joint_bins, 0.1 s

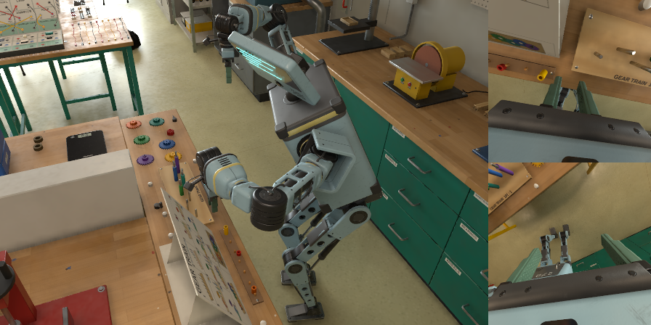R joints 11 135 53 110 -39 97 -129, 355 -246 362, 0 0 -100, 0 -100 0, 110. L joints 135 58 -104 122 -82 85 -99, 429 258 99, 0 0 -100, 31 -95 1, 30. Torso joints 401. Base. Camera 357 1337 1131, -3 -79 -62, -100 5 -1

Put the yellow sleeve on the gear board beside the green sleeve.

127 128 128 129 128 127 128 255 125 139 127 135 123 128 125 69 129 128 128 128
